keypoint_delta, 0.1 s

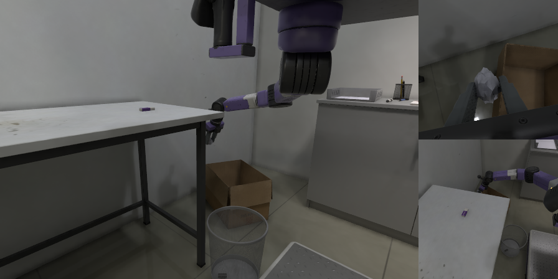R 6 371 1354, -21 87 43, 76 -13 63, 37. Camera 882, 0 26 97, 100 -1 0

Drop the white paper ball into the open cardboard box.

R526545504510500508505499500
